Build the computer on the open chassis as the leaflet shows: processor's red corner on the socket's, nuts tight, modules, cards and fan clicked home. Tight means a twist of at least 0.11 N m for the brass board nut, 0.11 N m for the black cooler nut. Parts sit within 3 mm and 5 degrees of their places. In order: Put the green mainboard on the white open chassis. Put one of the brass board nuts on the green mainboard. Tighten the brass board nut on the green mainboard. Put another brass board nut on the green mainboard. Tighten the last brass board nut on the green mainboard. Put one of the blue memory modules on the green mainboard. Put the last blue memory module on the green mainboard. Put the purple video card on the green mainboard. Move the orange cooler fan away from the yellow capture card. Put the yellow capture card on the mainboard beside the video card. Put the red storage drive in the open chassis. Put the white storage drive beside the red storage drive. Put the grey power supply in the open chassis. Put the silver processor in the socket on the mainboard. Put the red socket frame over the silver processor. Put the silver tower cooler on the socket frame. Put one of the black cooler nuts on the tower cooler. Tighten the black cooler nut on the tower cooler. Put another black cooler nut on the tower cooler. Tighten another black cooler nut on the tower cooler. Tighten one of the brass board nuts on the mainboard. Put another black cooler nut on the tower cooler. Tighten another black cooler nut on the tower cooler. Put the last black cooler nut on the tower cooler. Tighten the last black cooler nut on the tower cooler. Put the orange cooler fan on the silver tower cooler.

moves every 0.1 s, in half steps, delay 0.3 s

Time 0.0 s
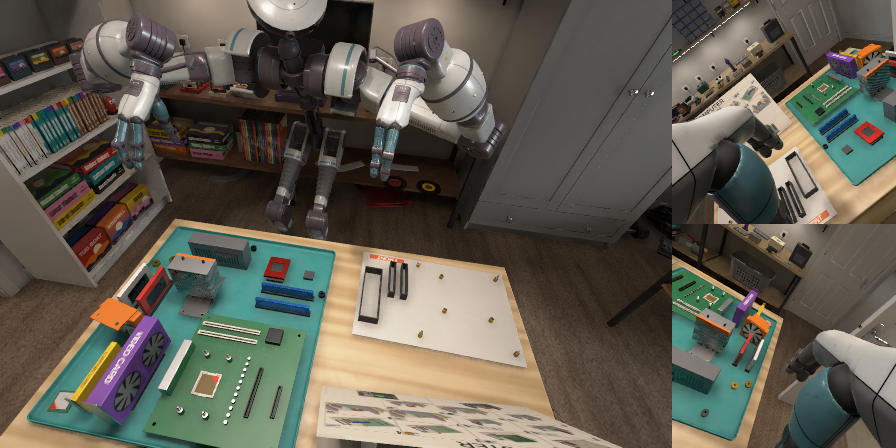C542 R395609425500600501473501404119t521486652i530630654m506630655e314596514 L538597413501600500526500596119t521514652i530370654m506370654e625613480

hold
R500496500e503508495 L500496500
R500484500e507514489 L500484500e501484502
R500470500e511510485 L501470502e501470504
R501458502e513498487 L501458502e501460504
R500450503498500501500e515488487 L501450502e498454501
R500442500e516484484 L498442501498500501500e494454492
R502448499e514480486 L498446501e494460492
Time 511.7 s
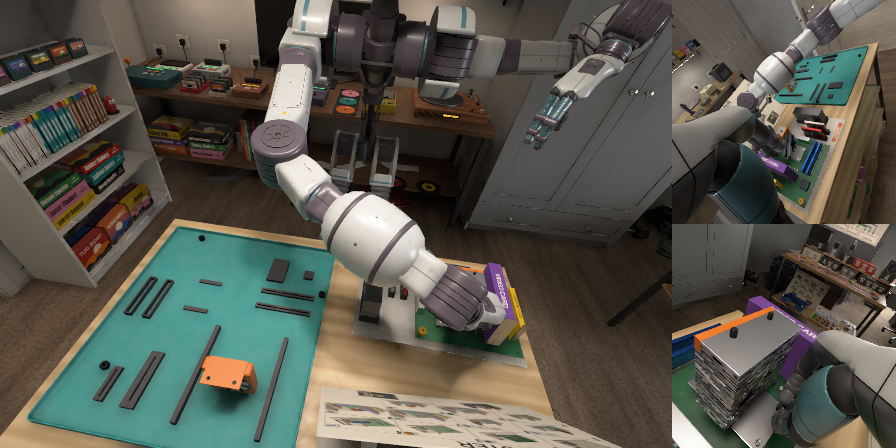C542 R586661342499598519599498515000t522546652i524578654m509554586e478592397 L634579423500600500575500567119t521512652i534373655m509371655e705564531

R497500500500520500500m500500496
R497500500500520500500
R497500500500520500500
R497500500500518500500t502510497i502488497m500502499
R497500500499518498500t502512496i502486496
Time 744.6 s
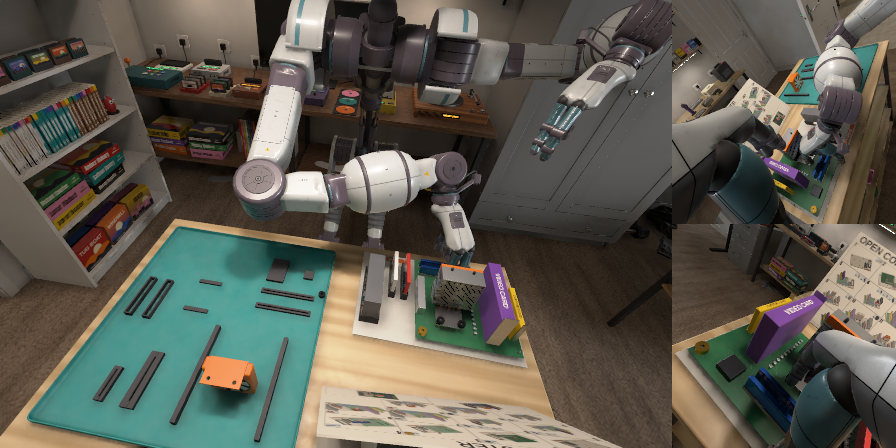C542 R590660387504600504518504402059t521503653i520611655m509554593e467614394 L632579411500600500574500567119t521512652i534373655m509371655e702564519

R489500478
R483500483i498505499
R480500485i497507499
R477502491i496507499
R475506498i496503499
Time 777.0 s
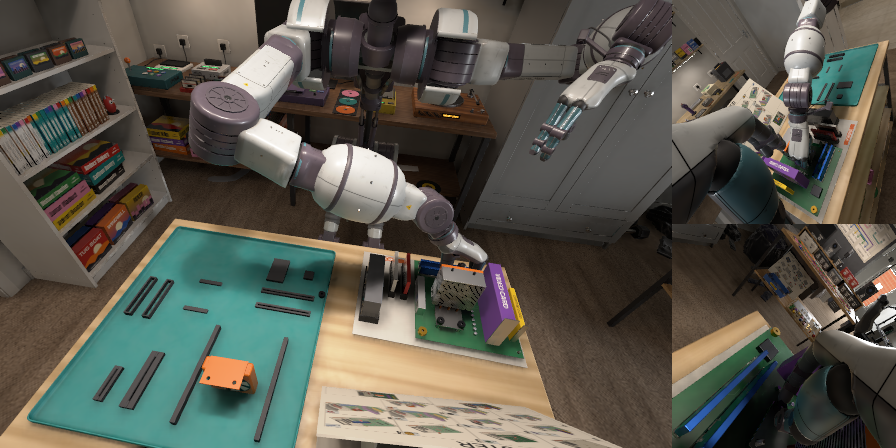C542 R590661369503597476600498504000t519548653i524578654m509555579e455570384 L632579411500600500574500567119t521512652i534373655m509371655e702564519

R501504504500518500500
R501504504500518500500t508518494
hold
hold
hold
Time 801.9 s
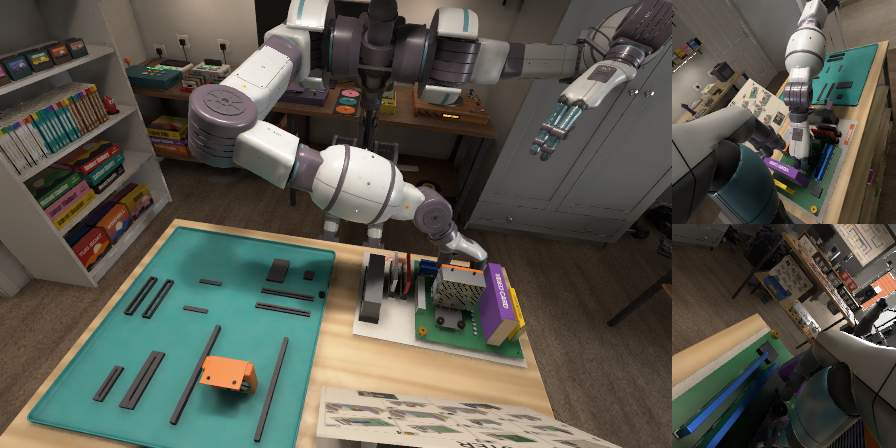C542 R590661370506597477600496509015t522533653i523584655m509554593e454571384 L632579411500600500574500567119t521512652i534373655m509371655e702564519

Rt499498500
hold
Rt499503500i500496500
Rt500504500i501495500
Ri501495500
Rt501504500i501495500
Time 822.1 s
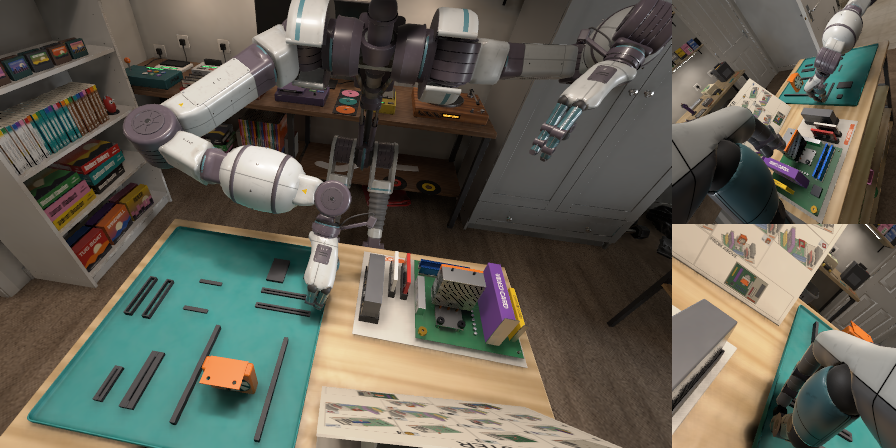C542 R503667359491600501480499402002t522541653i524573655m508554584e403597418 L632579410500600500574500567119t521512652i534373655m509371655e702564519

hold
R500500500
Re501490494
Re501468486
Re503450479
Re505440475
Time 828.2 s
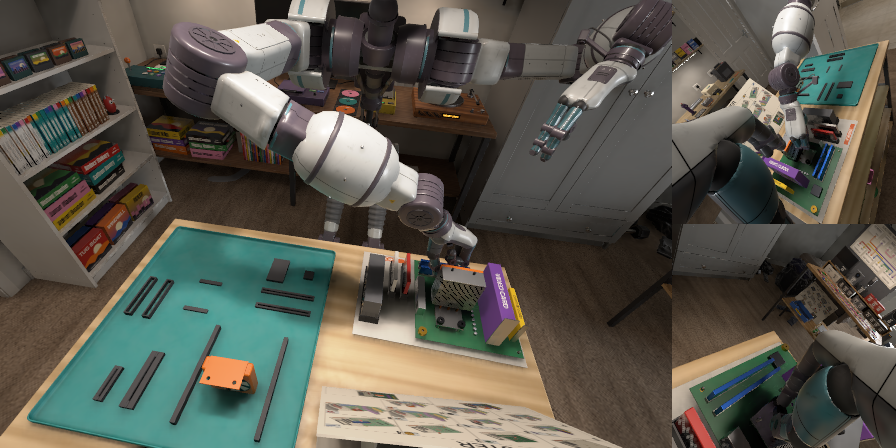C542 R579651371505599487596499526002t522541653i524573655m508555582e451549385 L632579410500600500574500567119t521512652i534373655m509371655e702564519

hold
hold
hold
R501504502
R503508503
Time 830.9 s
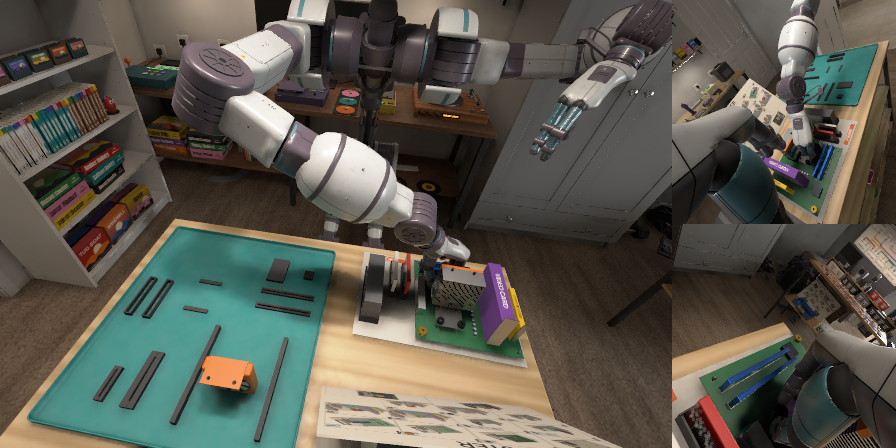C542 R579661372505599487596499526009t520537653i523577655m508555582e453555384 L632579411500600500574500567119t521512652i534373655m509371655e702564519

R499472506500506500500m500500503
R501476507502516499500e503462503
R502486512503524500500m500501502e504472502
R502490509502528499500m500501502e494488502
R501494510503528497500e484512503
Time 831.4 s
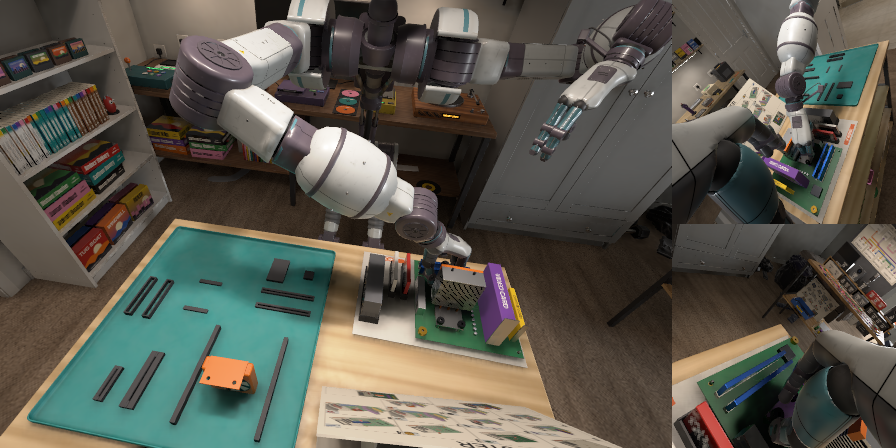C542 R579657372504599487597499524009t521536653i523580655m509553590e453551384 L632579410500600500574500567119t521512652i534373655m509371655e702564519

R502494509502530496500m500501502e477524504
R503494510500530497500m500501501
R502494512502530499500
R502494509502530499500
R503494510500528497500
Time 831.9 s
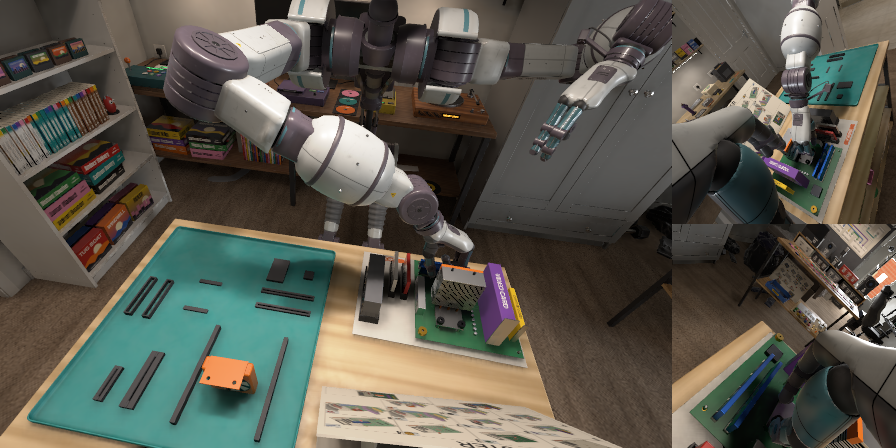C542 R579655375502599488600497496010t521536653i523579655m509554593e449552385 L632579410500600500574500567119t521512652i534373655m509371655e702564519

R503494510499528498500
R501494507499528498500
R502494509499524498500e497530503
R502496506500516500500
R501498504500510500500
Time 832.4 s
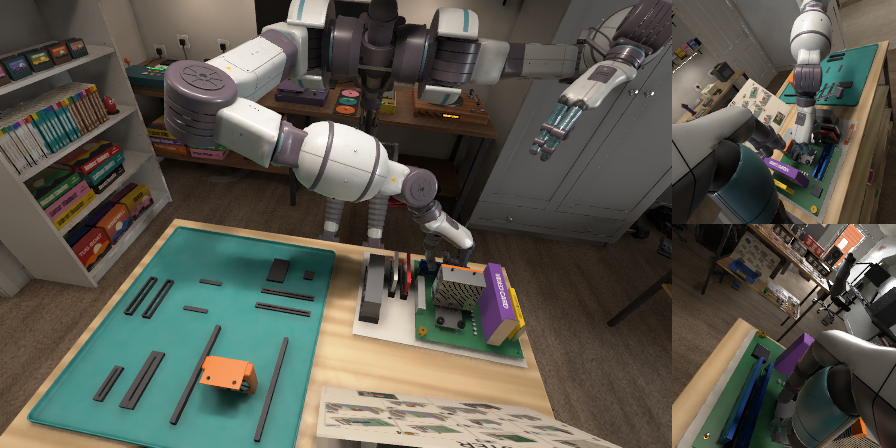C542 R580653377501599489596496472010t521536653i523579655m509554593e445563386 L632579410500600500574500567119t521512652i534373655m509371655e702564519

hold
R501500502500502500500
hold
hold
R498500501502506499500t500499500i499501500
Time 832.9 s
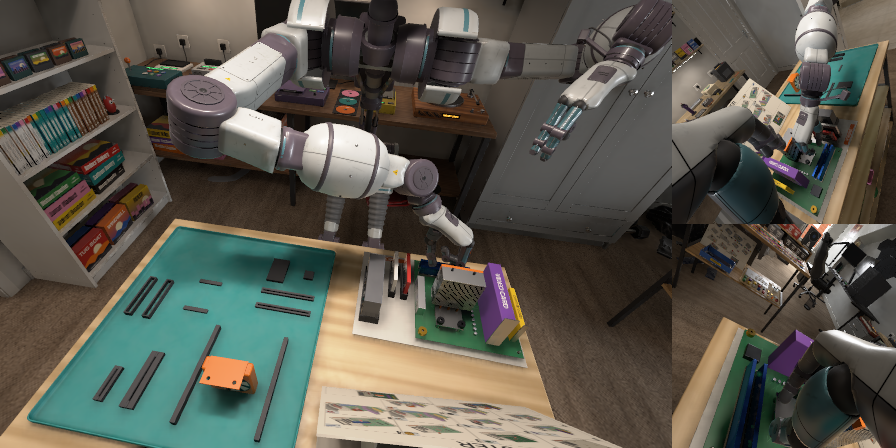C542 R580652379500599489591495459010t521536653i523579655m509554593e445568387 L632579411500600500574500567119t521512652i534373655m509371655e702564519

R498500504502512499500t500496500i499505500
R496502508503518497500t500492500i499508500
R496502511505524496500t500490500i499510499
R496502511505528496500t501488500i499511499
R498500510506528498500t500488500i499511500e506524501
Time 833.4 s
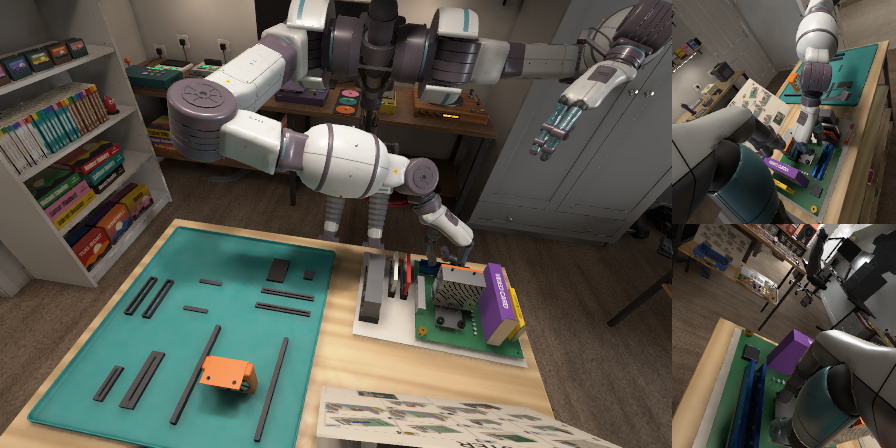C542 R580652379500599490589495454012t521535653i523581655m509554593e444570387 L632579410500600500574500567119t521512652i534373655m509371655e702564519

R496500511506528498500t500488500i499512500e508520501
R496500511506528498500t500488500i500511500e508522501
R497502513504528499500t500488500i500511500
R497502513504528499500t500488500i500511500
R498500510504528499500t500491500i500509500
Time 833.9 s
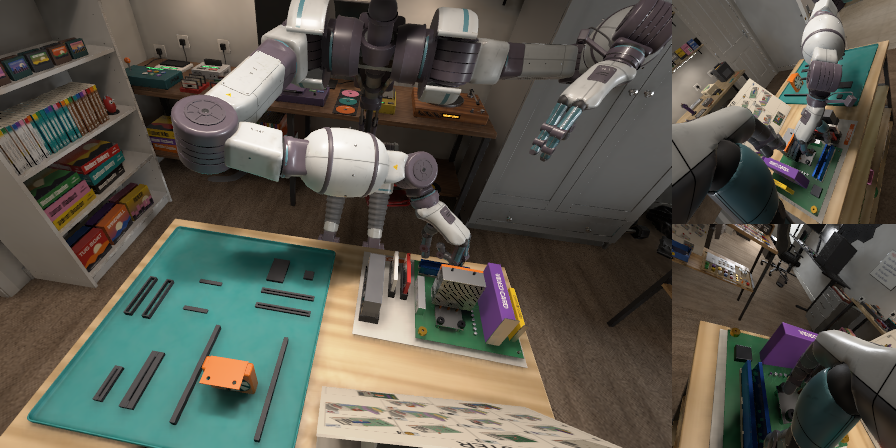C542 R579652382502600495575495434036t521519653i522597655m509554593e445578388 L632579410500600500574500567119t521512652i534373655m509371655e702564519

R498500510507528499500
R496502511506526501500e519516497
R496502511506526501500i500501500e522514498
R497502513506528501500e523516499
R499504511506528501500e523518499
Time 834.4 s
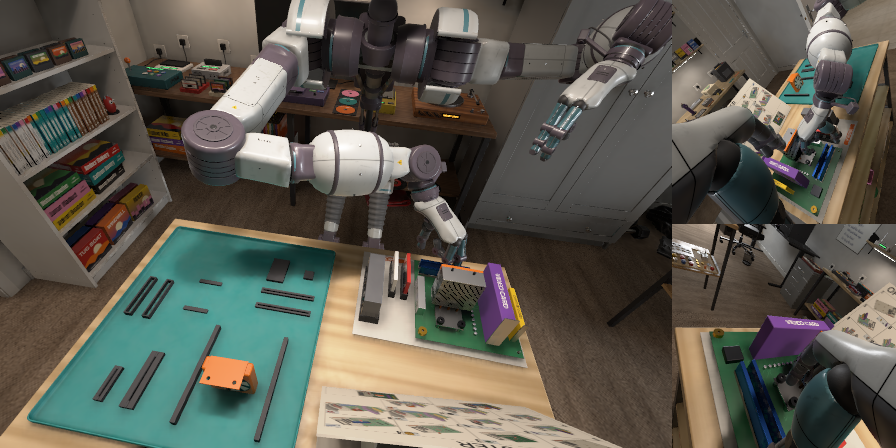C542 R578652385503600500554498416059t521504654i521612655m509554593e448586388 L632579411500600500574500567119t521512652i534373655m509371655e702564519

R496518508504522502500e520524502
R498534507504516502500e515530503
R500536503503510500500e508526504
R502528499e504516505
R503514487e503504500
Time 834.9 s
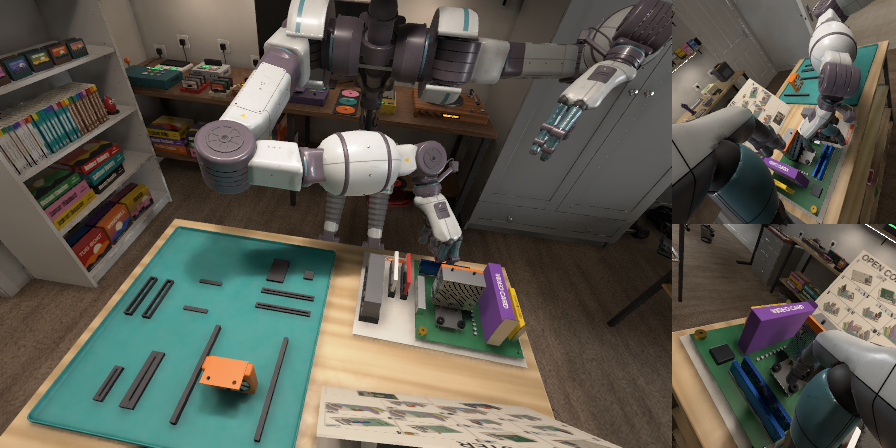C542 R577654388504600505533503405060t521503653i521613655m509554593e453591388 L632579411500600500574500567119t521512652i534373655m509371655e702563519

R505504478
R501502476
R492500475
R486500480i498503499
R482500484i497505499
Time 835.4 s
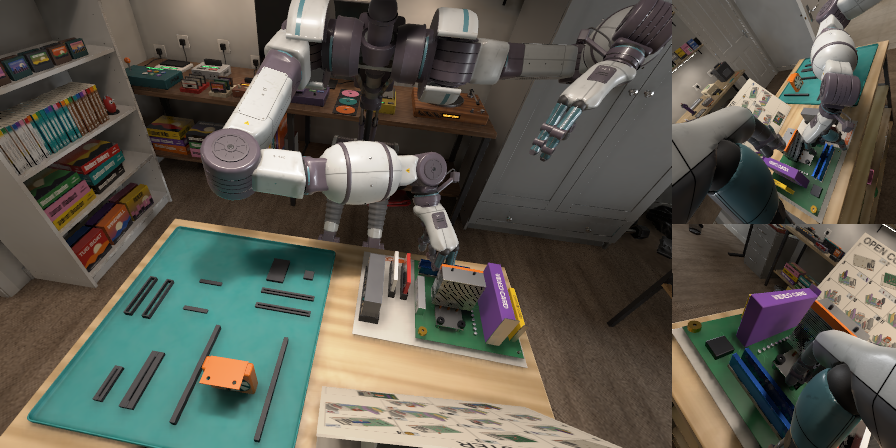C542 R578660386504600506529504404059t521503653i522611655m509554593e454594389 L632579411500600500574500567119t521512652i534373655m509371655e702564519

R478500490i496507499
R474500493498504501500
R473500502
R479500512i495494500
R487500522i497492501e491498502
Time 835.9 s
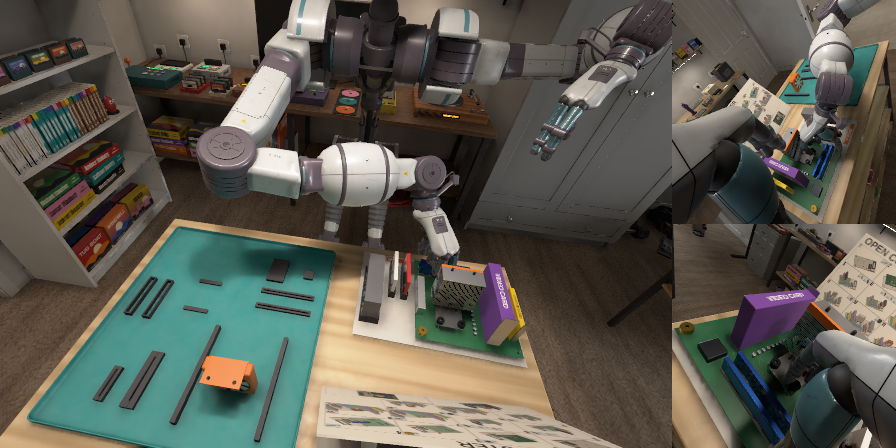C542 R577660383504600506530504405063t521503653i525617655m509554593e451594389 L633579411500600500574500567119t521512652i534373655m509371655e702564519

R493500526i499491501e496498501
R505500527i501492501e507502499
R516502526i501493501
R527500514i501497500
R533500501i502501500
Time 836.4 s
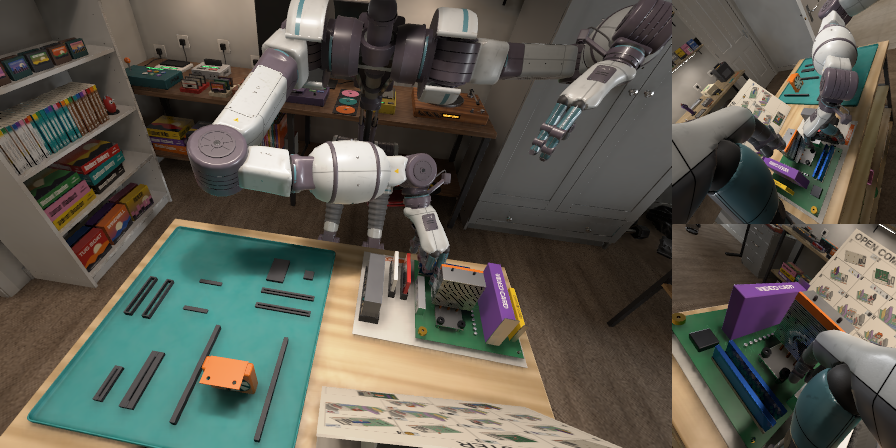C542 R572660386504600505528504404062t521503653i519616654m509554593e447593390 L632579410500600500574500567119t521512652i534373655m509371655e702564519

R523500486
R512500477i501503500
R499498474e496490498
R491500476e489488499
R486500480i499505500
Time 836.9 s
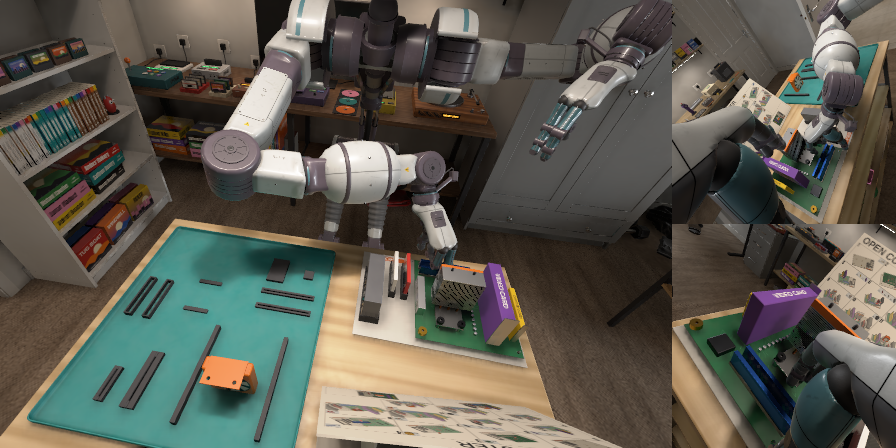C542 R578660388503600505528504404060t521503654i521611655m509554593e454595389 L632579411500600500574500567119t521512652i534373655m509371655e702564519

R482500484i497507499
R477500488i496508499
R472502492i495507498
R473502499i493502499
R478500511i495495500
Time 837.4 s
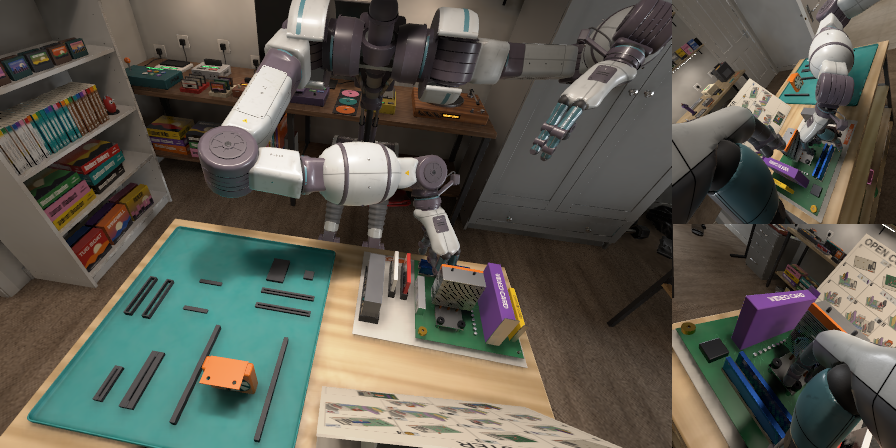C542 R578660384504600506530504405059t521503654i526610656m509554593e452593389 L633579411500600500574500567119t521512652i534373655m509371655e702564519

R485500523i497493501
R492500528i499492501
R505500527i501493501e509502498
R518500524i501495500e520502493
R526502512i501498500e530504493
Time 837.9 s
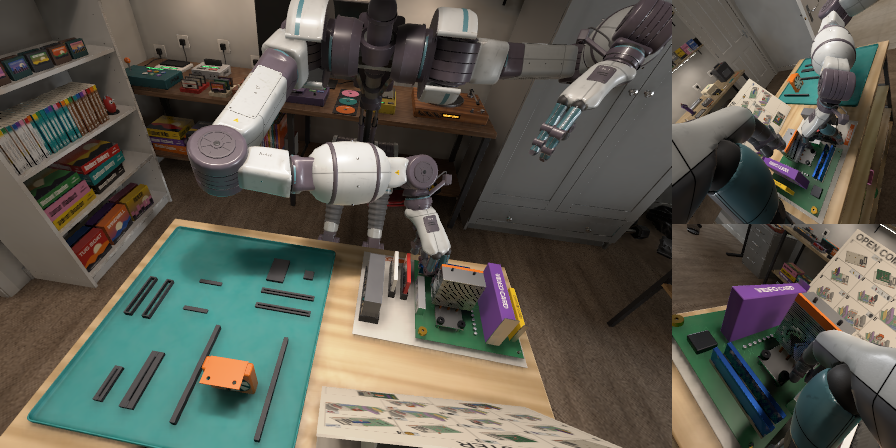C542 R572660384504600505528504404063t521503654i518619654m509554593e447594390 L632579410500600500574500567119t521512652i534373655m509371655e702564519

R531502503i501500500e530504493
R519500497i501502501
Ri501502500
Ri501501500
hold
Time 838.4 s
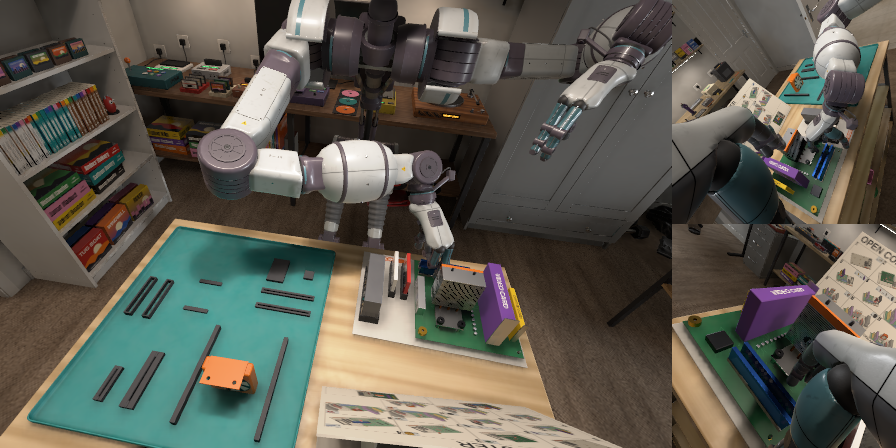C542 R576660389504600505528504404060t521503654i520611654m509554593e453595389 L632579410500600500574500567119t521512652i534373655m509371655e702564519

R502500499
R505500488
R506498476
R501498473
R492500475
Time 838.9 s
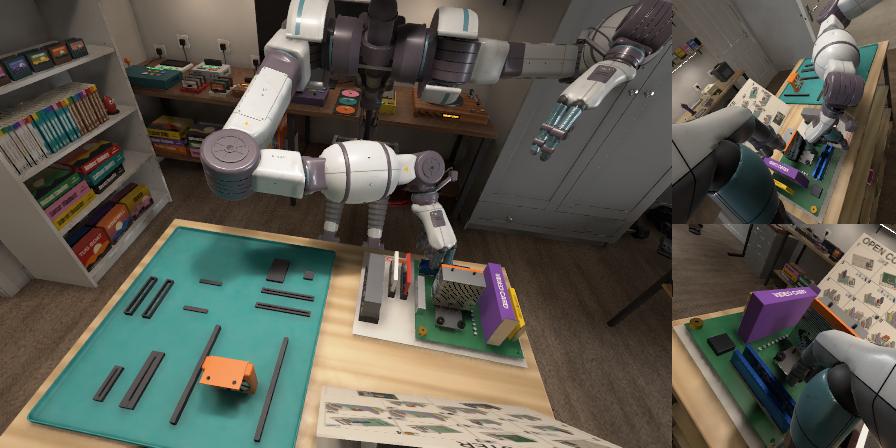C542 R577660389504600505528504404060t521503654i521613655m509554593e454595389 L632579411500600500574500567119t521512652i534373655m509371655e702563519

R485500482i499504500
R482500484i497506499
R477502488i496505499e480492501
R474502493
R475500505i495496500
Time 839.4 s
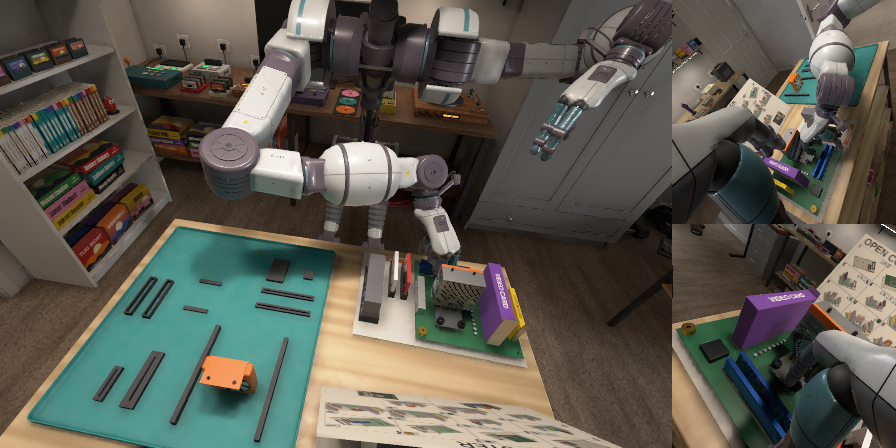C542 R578660384504600505530504405059t521503654i525611655m509554593e453594389 L633579411500600500574500567119t521512652i534373655m509371655e702563519

R483498514500502500500i497493501
R488500520i498492501
R493502526i501492501
R503502529i501493501
R516502526i501496501
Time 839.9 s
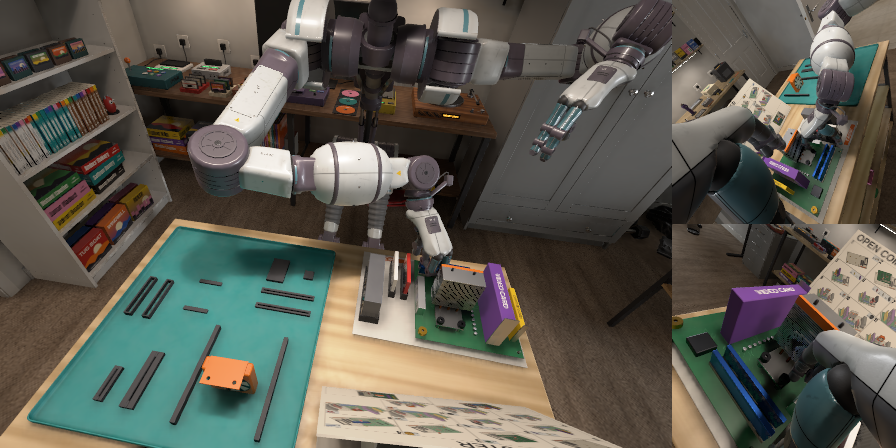C542 R572660383504600505529504404063t521503654i519619653m509554593e448593390 L632579410500600500574500567119t521512652i534373655m509371655e702564519

R526500512i502501500e530500493
R531500500e532496491
R524500485e520496493
R512502477e507498496
R499498474i500502500
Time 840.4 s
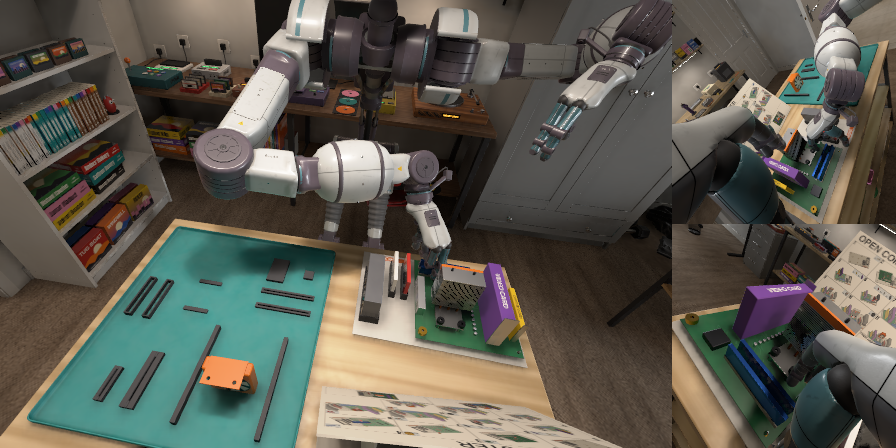C542 R575660389504600505529504404059t521503654i520611655m509554593e451595390 L632579411500600500574500567119t521512652i534373655m509371655e702564519

R491498476i499503500
R485500482i498505500
R482500484i497507499
R477500488i496507499
R474502493i495503499
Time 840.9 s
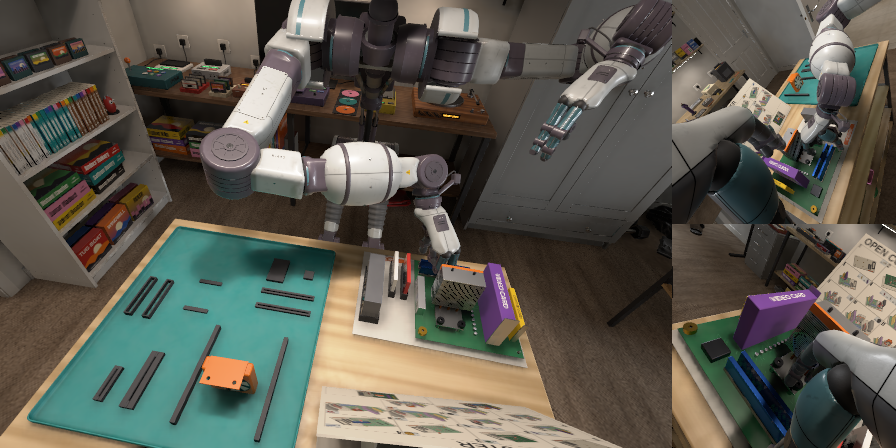C542 R578660385504600506529504405058t521503654i524608655m509554593e453594389 L632579411500600500574500567119t521512652i534373655m509371655e702564519

R474502503i495497499
R480500514i496494500
R487500522i498493500e491498502
R493500526i500494501
R505500527i501493501
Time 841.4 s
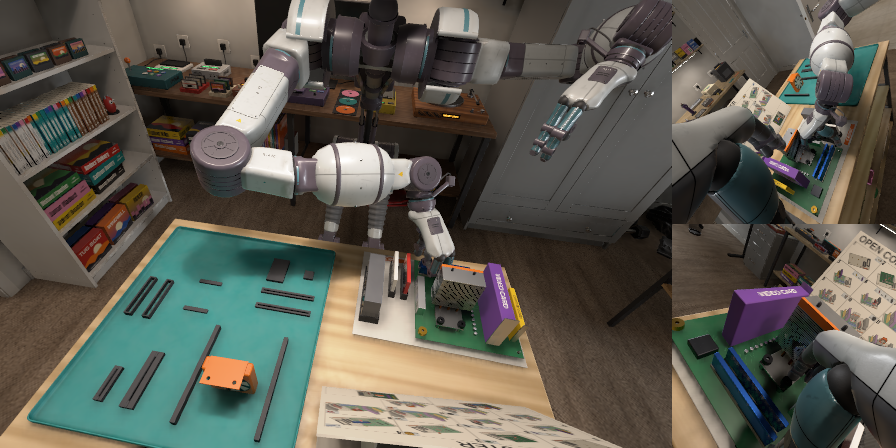C542 R573660382504600505529504404064t521503654i520620654m509554593e448594390 L632579410500600500574500567119t521512652i534373655m509371655e702564519

R516502526i501495501
R526500512i502498500
R531500500i502501500
R524500485e522494492
R512500477i500502500e508490494
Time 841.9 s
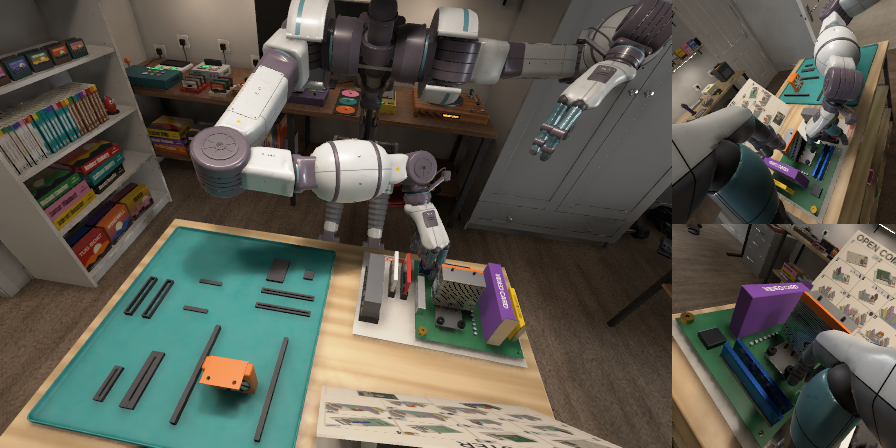C542 R573660389504600505528504404060t521503654i519611654m509554593e449595390 L632579411500600500574500567119t521512652i534373655m509371655e702564519

R499498474i500502500
R491500476
R483500480i499505500
R482500484i497506499
R477502488i496507499
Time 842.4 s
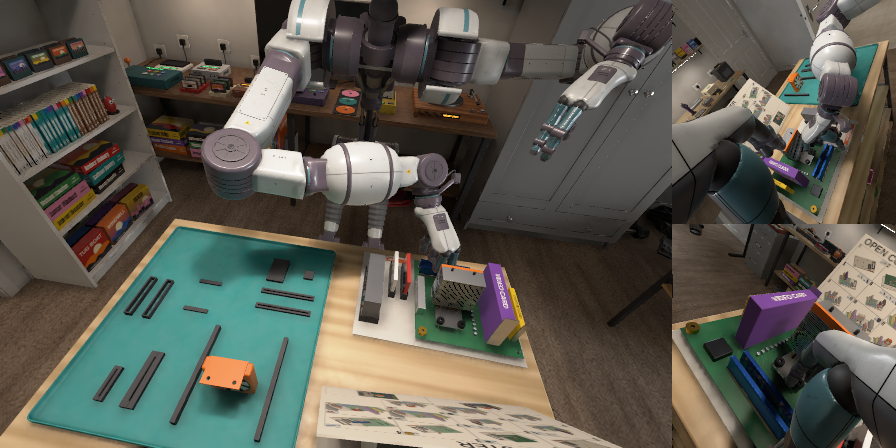C542 R578660385504600505529504404059t521503654i522609655m509554593e454594389 L632579411500600500574500567119t521512652i534373655m509371655e702564519

R474502493i496504499
R474502503i495498500
R480500514i496494500
R487500522i497493501e491498502
R492500525i499492501e496498501
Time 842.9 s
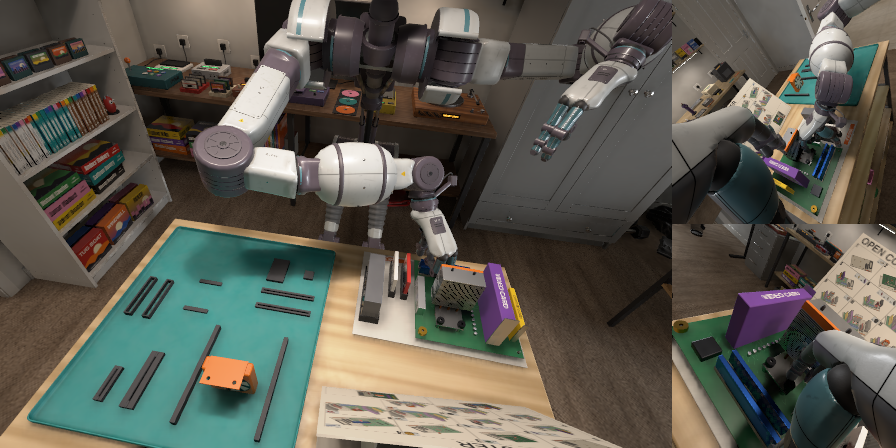C542 R575660382504600505530504405064t521503654i523620654m509554593e449594390 L632579410500600500574500567119t521512652i534373655m509371655e702564519

R505502527i501493501e507504499
R515502527i501494501
R526500515i501498500
R531500500i501501500
R524500485i501503500
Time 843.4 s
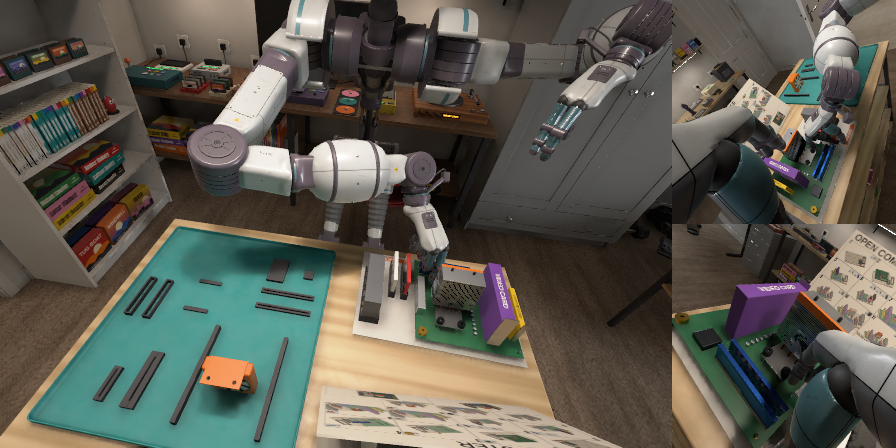C542 R572660387504600505528504404060t521503653i519612655m509554593e448594391 L632579411500600500574500567119t521512652i534373655m509371655e702564519

R512500477i501503500
R501500473e496490498
R491500474i500506499e489488499
R485500479i499507499
R480500483i497508499
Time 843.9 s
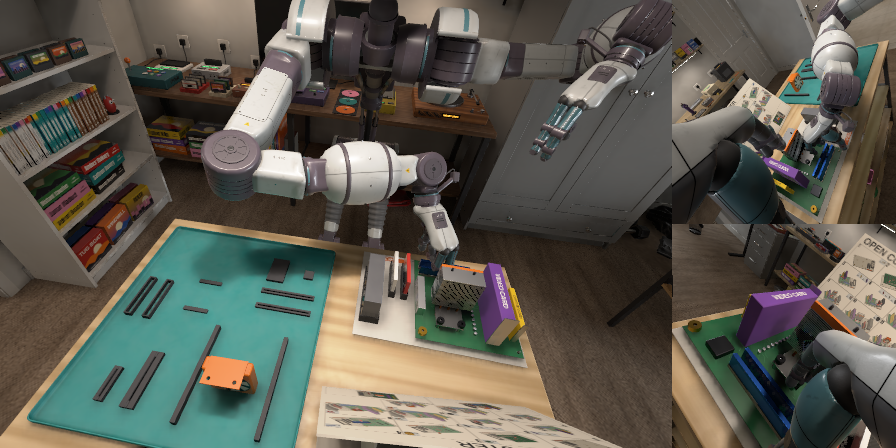C542 R578660387503600505529504404058t521503654i521609655m509554593e454595389 L632579411500600500574500567119t521512652i534373655m509371655e702564519

R476500486i496509499
R474500493i496506499
R475502505i495498499
R482502513i497495500
R488500520i498494500
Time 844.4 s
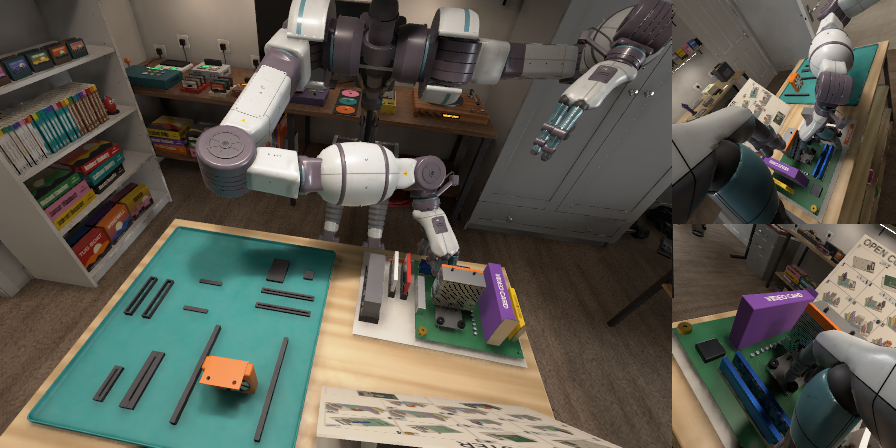C542 R576660383504600505530504405063t521503654i524619654m509554593e451593389 L633579411500600500574500567119t521512652i534373655m509371655e702564519

R491500523i500493501
R496500517i501493501
Ri502494501
Ri502499501
hold
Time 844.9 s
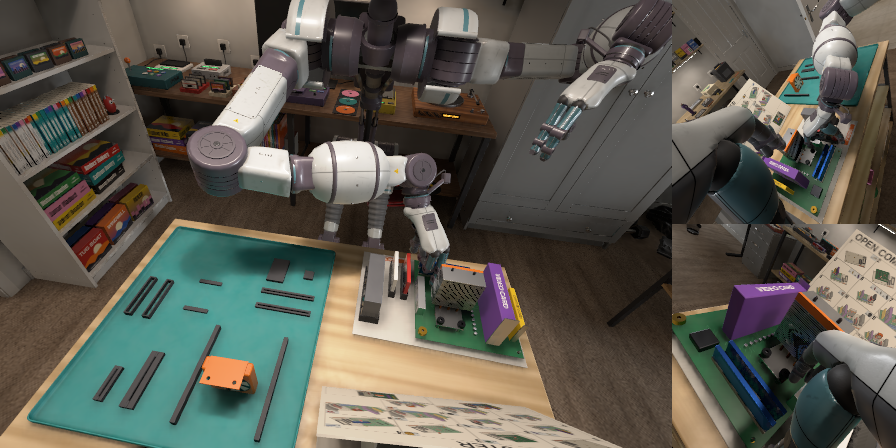C542 R571660386504600505528504404062t521503654i519617653m509554593e447594391 L632579410500600500574500567119t521512652i534373655m509371655e702564519

R500500503
R506500510i501502500e509496495
R517500517
R526500512
R533500501
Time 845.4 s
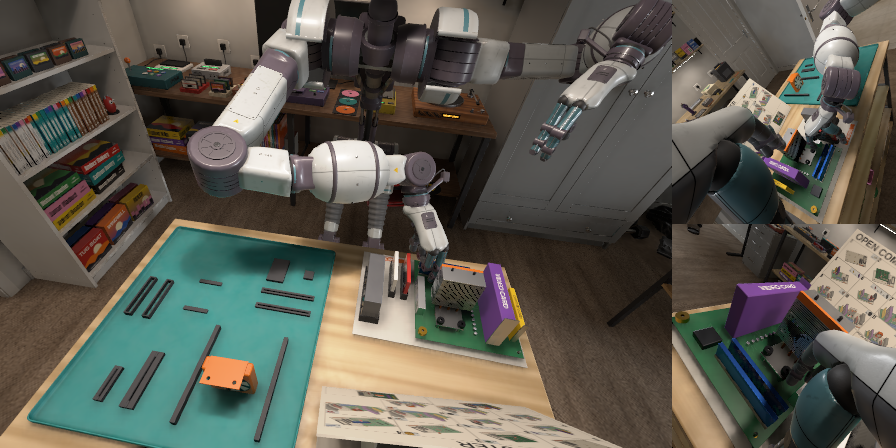C542 R571660387504600505528504404060t521503654i521612655m509554593e447595391 L632579410500600500574500567119t521512652i534373655m509371655e702564519

R524500485
R512500474
R501500473i499502499e496490498
R492500475e489488499
R485500479i497506499
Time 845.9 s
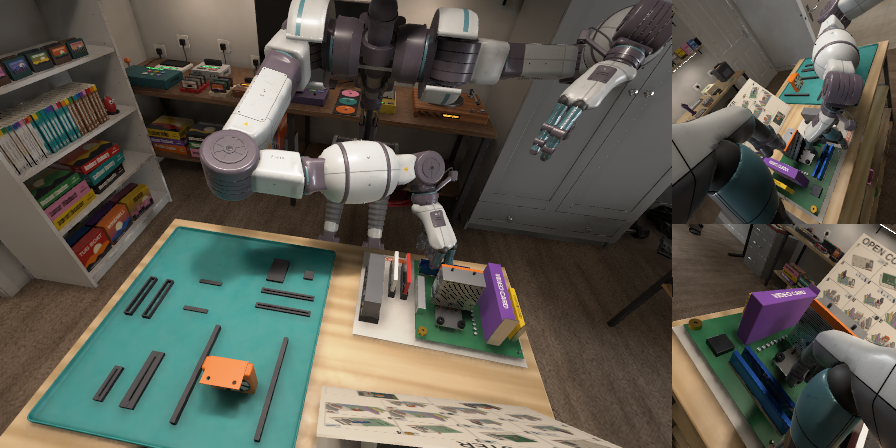C542 R578660387503600505529504404060t521503654i522611655m509554593e454595389 L632579411500600500574500567119t521512652i534373655m509371655e702564519

R479500484i496508499
R476500486i495510499
R471502490i495510498
R469504494i494508498
R476506509i494499499
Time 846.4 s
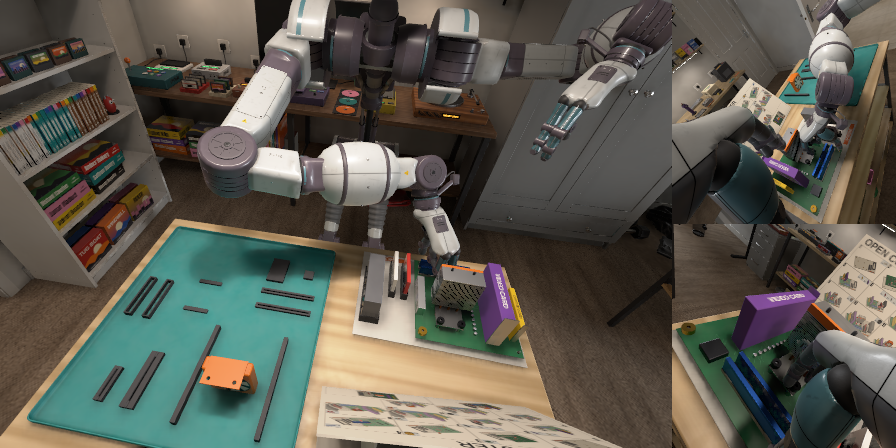C542 R577660384504600506531504405058t521503654i526608656m509554593e452594389 L633579411500600500574500567119t521512652i534373655m509371655e702564519

R485504520i496496500
R492500525i498495500
R505500527i501495501e509500498
R516500523i502495501
R526500512i502496501
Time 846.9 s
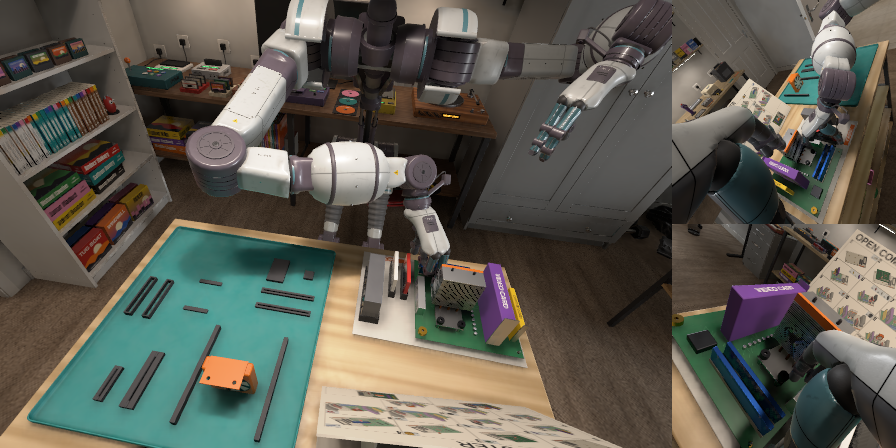C542 R571660384504600505529504404063t521503654i518619653m509554593e447594391 L632579410500600500574500567119t521512652i534373655m509371655e702564519

R534500500i502497501
R526500484i501499501
R514500476i501501500
R499500474
R491500476i499505499e489490499
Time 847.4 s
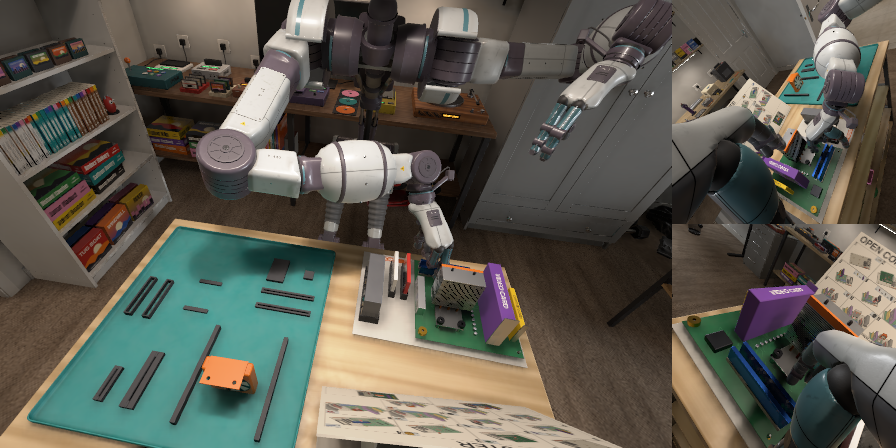C542 R576660389504600505528504404060t521503654i521612655m509554593e452595390 L632579410500600500574500567119t521512652i534373655m509371655e702563519

R485500479i498508499e482488500
R481500480i496511499
R476502484i496514498
R473502486i495517498
R470502489i492518497
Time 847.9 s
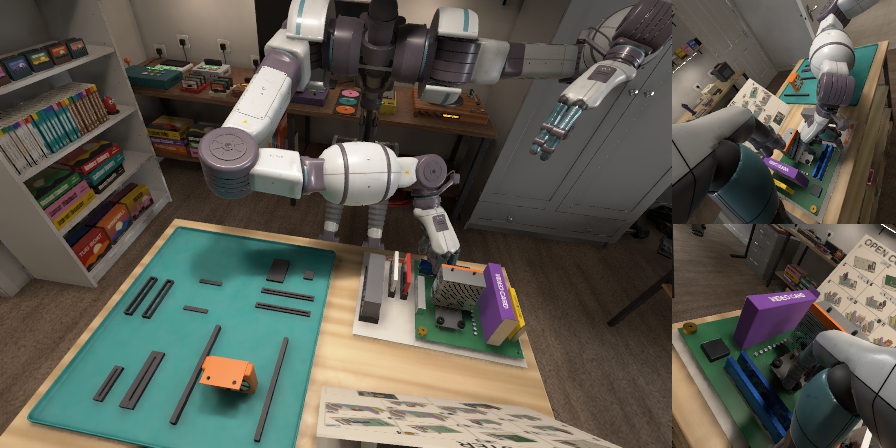C542 R578660385504600506530504405056t521503654i525604656m509554593e452594389 L632579411500600500574500567119t521512652i534373655m509371655e702564519

R468502493i489518496
R469502500i487518495
R471502503i486517495
R482502507i484513495e504502499
R495500507i483509495
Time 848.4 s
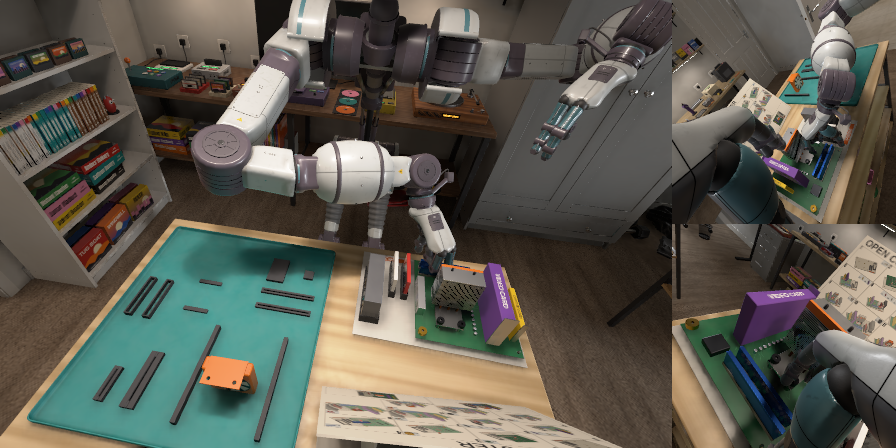C542 R575660386505600506533504406058t521503654i529609656m509554593e448594390 L633579411500600500574501567119t521512652i534373655m509371655e702564519

R507500499i484506496
R522502492i491506497
R526502481i493506498
R517502470
R504502468i494510497e500490497
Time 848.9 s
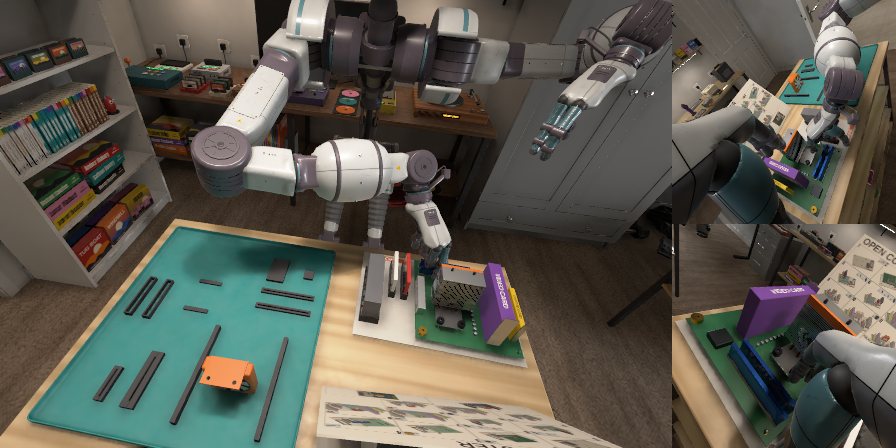C542 R574660389504600506531504405062t521503654i519617653m509554593e449595390 L632579411500600500575500567119t521512652i534373655m509371655e702564519

R491504468i494514497
R480502470
R475504479i495508498
R479502494i499497500
R484500503i502492502
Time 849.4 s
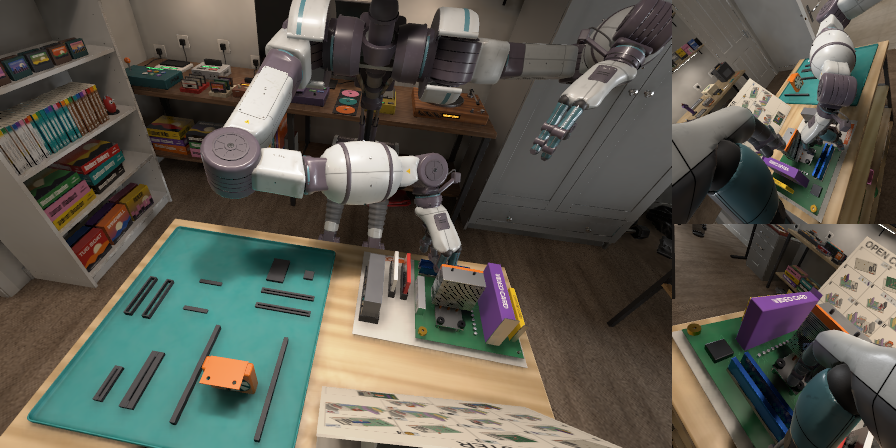C542 R579659385504600505530504405062t521503654i519616654m509554593e453594389 L633579411500600500574501567119t521512652i534373655m509371655e702563519

R488498507i503490502
R488498510
R489500517i502493501
R492502525i502492501e496500501
R503502529i503492501e507500496
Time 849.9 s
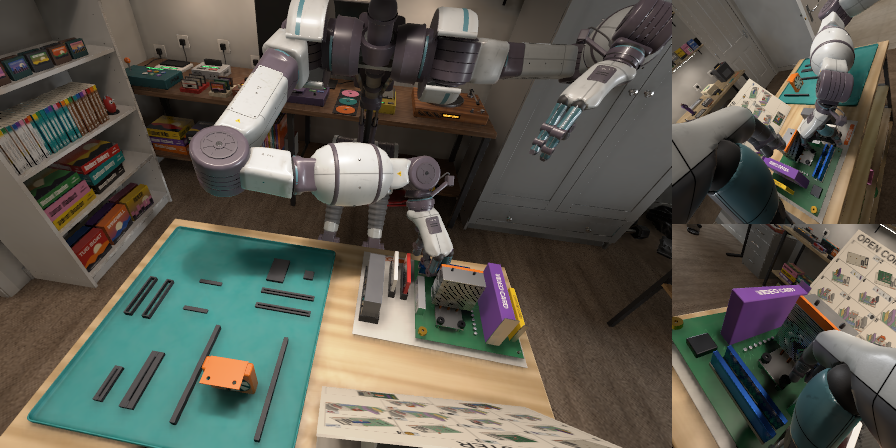C542 R573660383504600505529504404064t521503653i519619654m509554593e448594390 L632579411500600500574500567119t521512652i534373655m509371655e702564519

R516500526i503494501
R527500514i501500500
R530500501i499502500
R519500497i499503500
hold
